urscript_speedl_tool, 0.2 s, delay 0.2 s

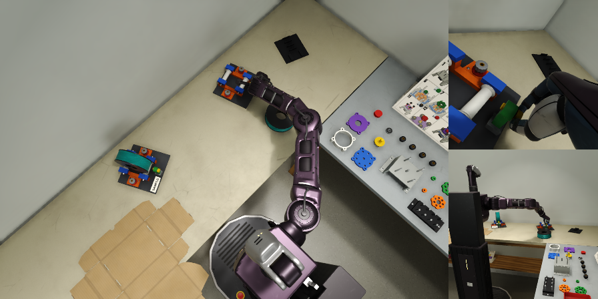R 129 1226 675, -12 99 6, 44 0 90, 3, tips 13 29 104, 13 51 105, 6 38 52, -9 36 47, -18 35 42. Base. Camera 1305, -1 96 29, 100 1 0

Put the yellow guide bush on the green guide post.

speedl(in_tool([0.000, 0.000, 0.000, 0.00, 0.00, 0.00]), a=5)
rq_move(222)
set_thumb([0.003, -0.032, 0.001])
set_index([-0.001, 0.033, 0.001])
set_middle([0.000, 0.000, 0.005])
set_ring([0.000, 0.000, 0.000])
set_little([0.000, 0.000, 0.000])
set_base([0.000, 0.000, 0.00])
